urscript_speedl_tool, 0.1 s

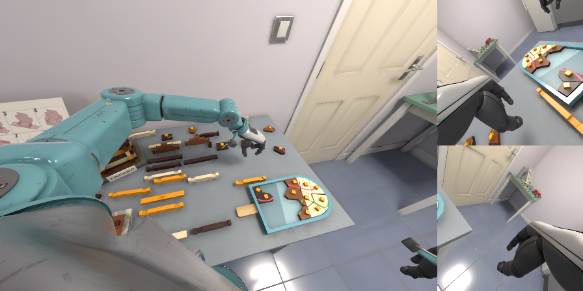R 473 458 34, 0 100 0, 91 0 42, 18, tips 16 24 125, 15 70 125, 7 44 74. L 133 450 386, 0 100 0, -99 0 -16, 18, tips 15 -24 125, 15 -70 125, 7 -44 74. Base. Head 32 46. Camera 552, 0 72 69, 100 0 0

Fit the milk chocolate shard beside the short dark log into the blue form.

speedl(in_tool([0.000, 0.000, 0.000, 0.00, 0.00, 0.00]), a=5) # right
rq_move(208) # right
set_thumb([0.000, 0.000, 0.000]) # right
set_index([0.000, 0.000, 0.000]) # right
set_middle([0.000, 0.000, 0.000]) # right
speedl(in_tool([-0.221, 0.142, -0.013, 0.03, -0.01, -0.55]), a=5) # left
rq_move(206) # left
set_thumb([0.000, 0.000, 0.000]) # left
set_index([0.000, 0.000, 0.000]) # left
set_middle([0.000, 0.000, 0.000]) # left
set_base([0.000, 0.000, 0.00])
set_head([0.00, 0.00])
